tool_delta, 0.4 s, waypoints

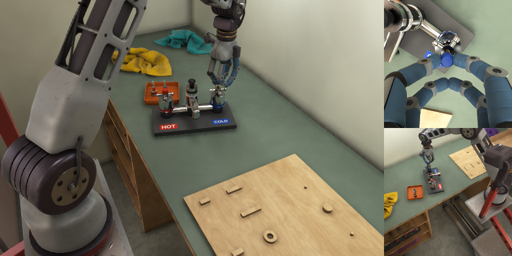R 100 542 900, -1 100 -1, 71 1 71, 13, tips 19 -15 146, 18 14 146, -18 6 142, -18 -6 142. Base. Camera 690, 0 64 77, 100 1 0

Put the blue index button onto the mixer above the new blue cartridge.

R501500505500500500487t500513495i500481492m500492496r500508496 B500500500
